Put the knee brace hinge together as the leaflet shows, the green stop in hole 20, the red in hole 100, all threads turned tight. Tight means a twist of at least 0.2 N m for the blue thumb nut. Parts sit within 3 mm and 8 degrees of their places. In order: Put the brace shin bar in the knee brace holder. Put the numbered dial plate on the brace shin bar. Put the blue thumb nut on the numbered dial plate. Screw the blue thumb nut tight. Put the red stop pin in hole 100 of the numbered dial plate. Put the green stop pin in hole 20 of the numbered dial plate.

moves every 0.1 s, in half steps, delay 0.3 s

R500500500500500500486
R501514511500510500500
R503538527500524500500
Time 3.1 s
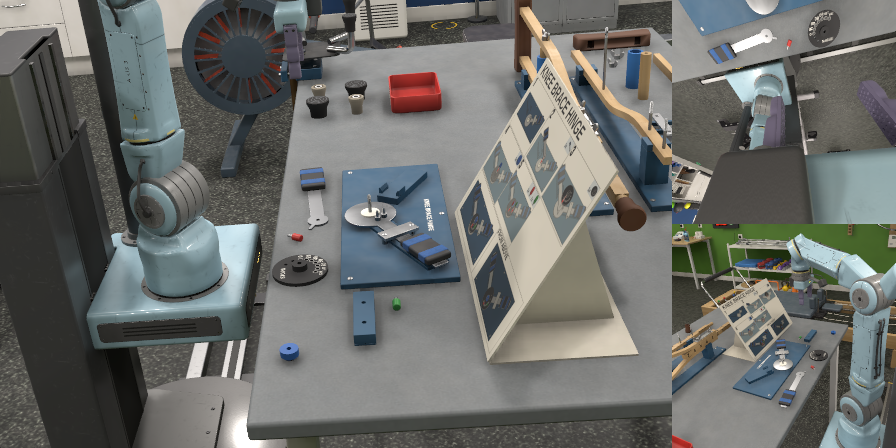C528 R481608586500600500498500400072e411576625

R504560544500538500500
R504576555500550500500
R506584562500556500500
R507586563500558500500
R507586563500560500500
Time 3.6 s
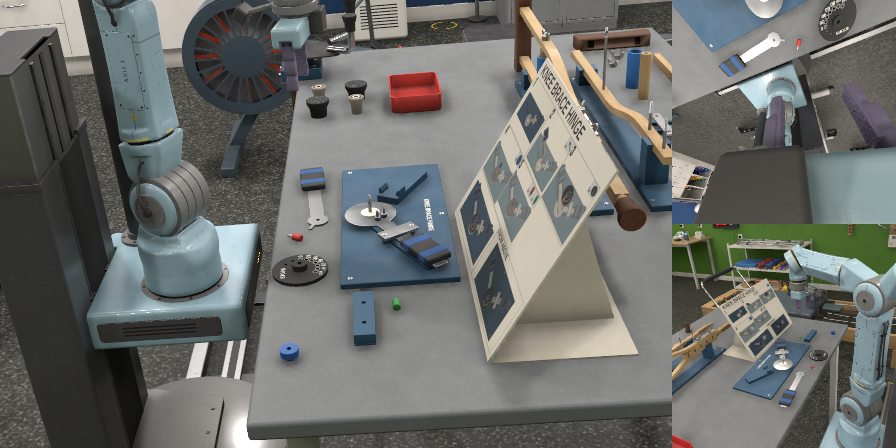C528 R481618593500600500476500403058e408576627

R504586563500560500500
R504588563500560500500
R506586562500558500500
R506584562500558500500
R506582559500556500500
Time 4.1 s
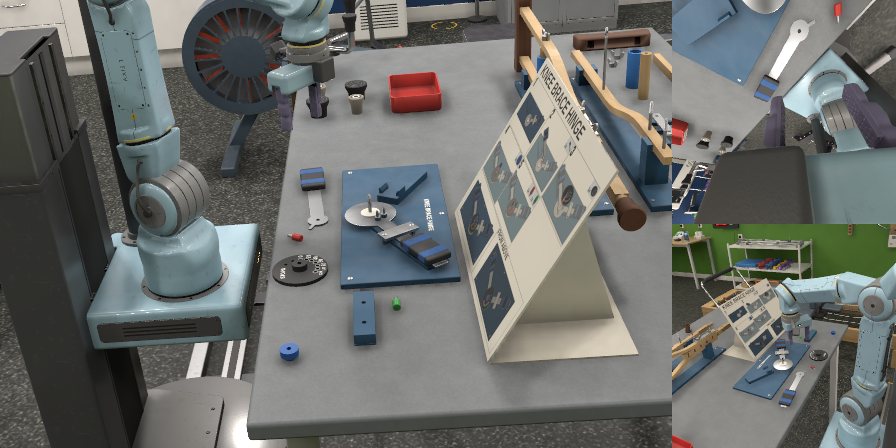C528 R483642610500600500428500430058e405577631

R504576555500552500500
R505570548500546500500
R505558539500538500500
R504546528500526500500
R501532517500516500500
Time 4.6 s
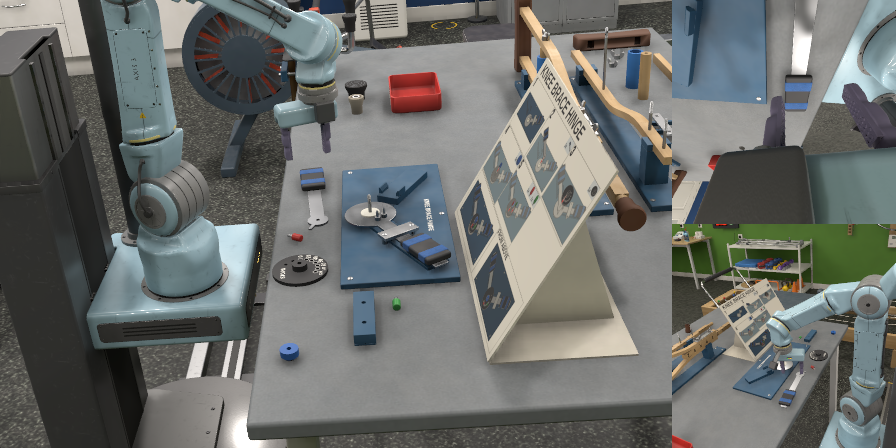C528 R485664627499600500403499475058e410576630

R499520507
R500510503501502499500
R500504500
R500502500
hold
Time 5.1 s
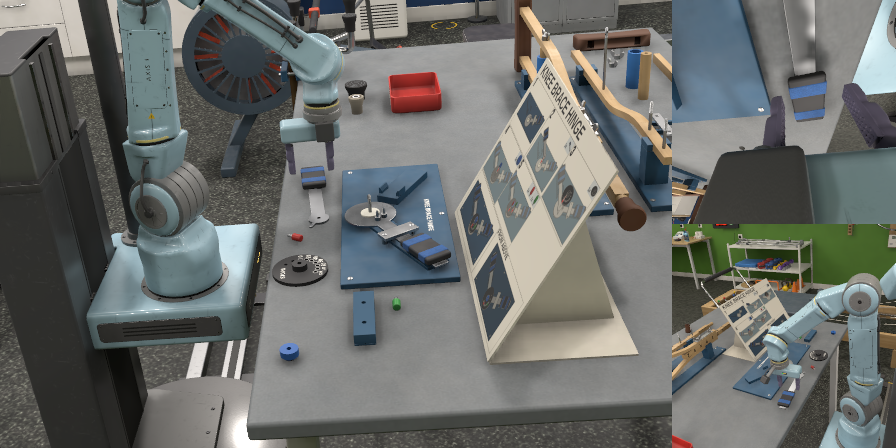C528 R485674632499600500400499493058e418577628

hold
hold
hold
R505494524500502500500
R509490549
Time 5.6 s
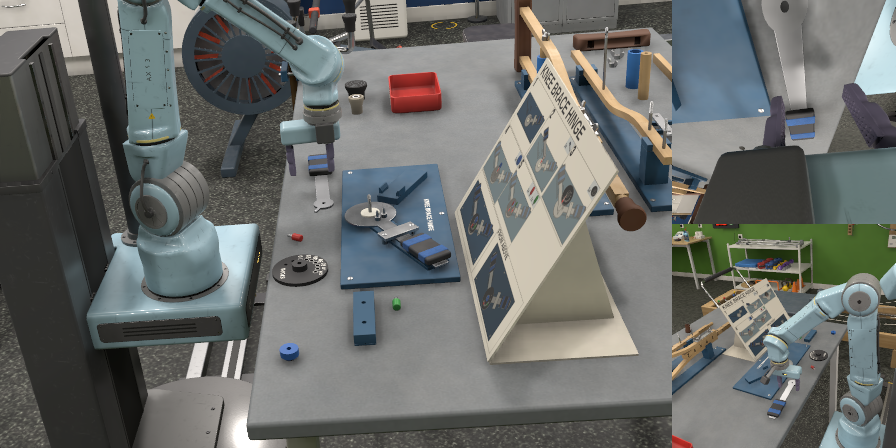C528 R485675633500600500400500493058e418577627

R511492556500502500500
R511494553500504500500
R509502538
R504510520
R500510508
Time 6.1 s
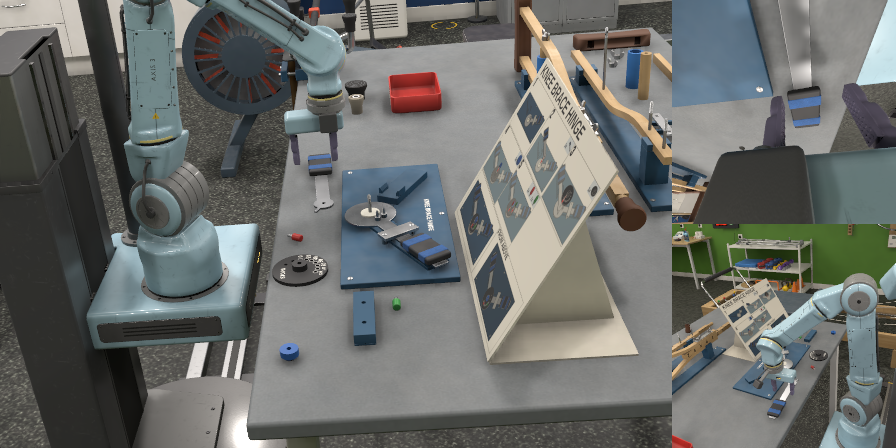C528 R487673642500600500400500495058e420577628

hold
R500502500
hold
hold
hold
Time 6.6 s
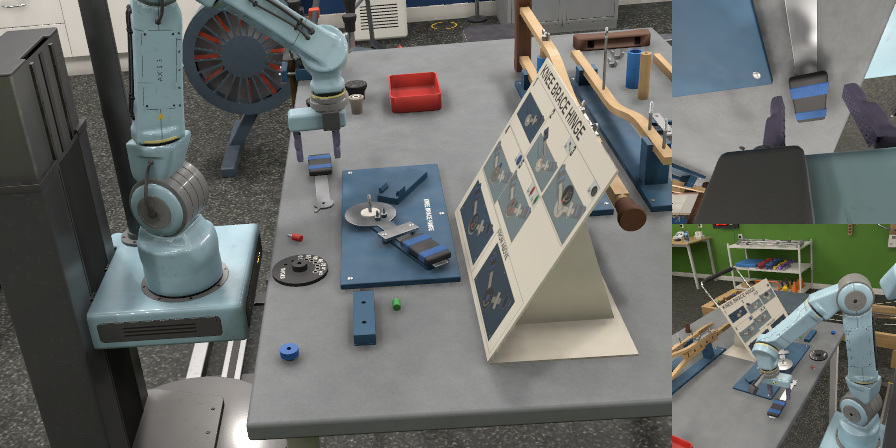C528 R488675647500600500400500496058e423577627

R498520509
R495538514
R493538510
R493530505
R496516502
hold
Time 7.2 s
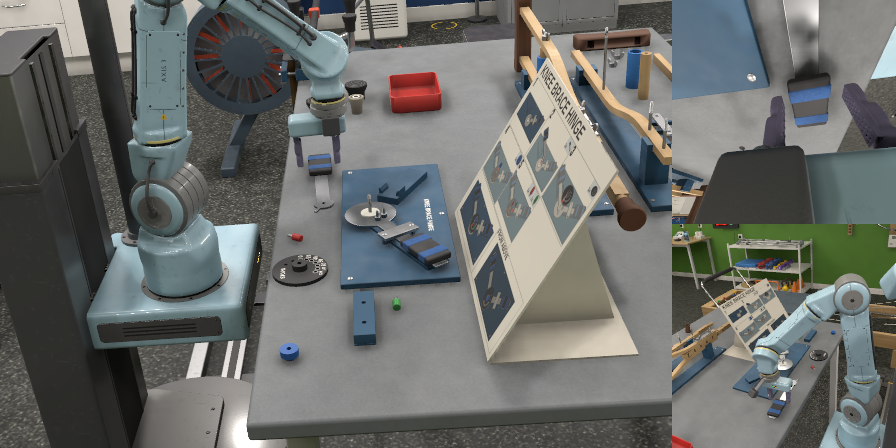C528 R488679648500600500400500496058e427577626

hold
R501500499
hold
hold
R500500500500500500476
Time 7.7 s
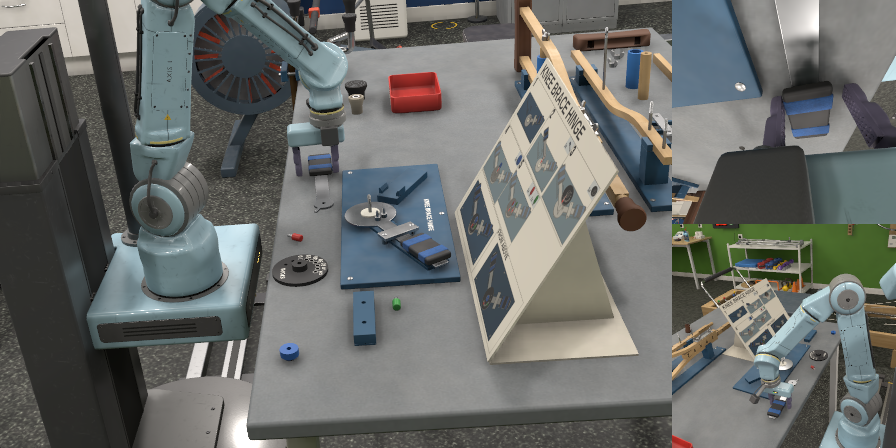C528 R487683649500600500400500496058e429578626

hold
hold
hold
hold
hold
R500486500
